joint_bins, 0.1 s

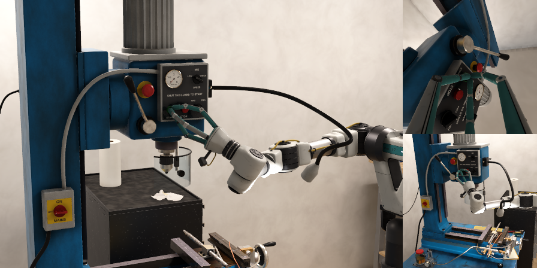R joints 86 5 -83 38 -37 -86 66, 861 -211 1546, 52 -70 49, 8 61 79, 2, tips 0 -5 198, 7 5 200, -7 4 199. Torso joints 480. Base. Camera 1825 1406 1847, -54 -82 -19, -83 55 1

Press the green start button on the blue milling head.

128 122 127 120 128 129 130 11 128 127 128 128 128 128 128 128 128 128 128 128 128
